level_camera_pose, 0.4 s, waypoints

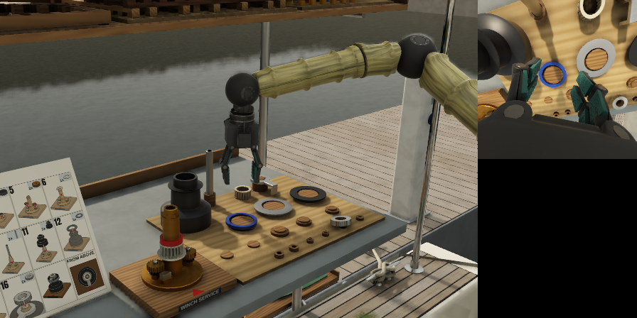R 13 548 1375, 0 100 0, 99 0 16, 65. Camera 684, 0 34 94, 100 -1 0
R503637594500600500599500516065

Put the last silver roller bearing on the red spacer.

R506653630500600500600500493065
